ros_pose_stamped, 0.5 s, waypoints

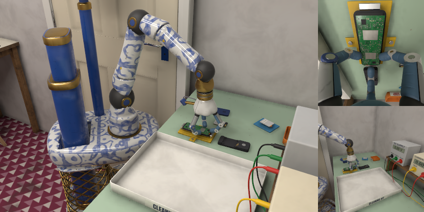R 373 -245 25, 8 -7 -99, 93 36 5, 40, tips 0 -31 133, 24 15 132, -22 13 132. Base. Camera 53 -1119 698, 13 84 -52, 99 -16 -1
pose: {position: {x: 0.3729, y: -0.2447, z: 0.0246}, orientation: {x: 0.563, y: 0.825, z: -0.007, w: 0.052}}
gripper: {position: 0.0403}
thumb: {thumb_x: 0.0000, thumb_y: -0.0312, thumb_z: 0.1326}
index: {index_x: 0.0239, index_y: 0.0146, index_z: 0.1318}
middle: {middle_x: -0.0219, middle_y: 0.0128, middle_z: 0.1315}
base: {forward: 0.0000, left: 0.0000, turn_left: 0.000}

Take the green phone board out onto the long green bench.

pose: {position: {x: 0.3731, y: -0.2453, z: 0.0314}, orientation: {x: 0.564, y: 0.824, z: -0.007, w: 0.052}}
gripper: {position: 0.0370}
thumb: {thumb_x: 0.0000, thumb_y: -0.0305, thumb_z: 0.1329}
index: {index_x: 0.0219, index_y: 0.0125, index_z: 0.1311}
middle: {middle_x: -0.0209, middle_y: 0.0118, middle_z: 0.1315}
base: {forward: 0.0001, left: 0.0002, turn_left: 0.000}
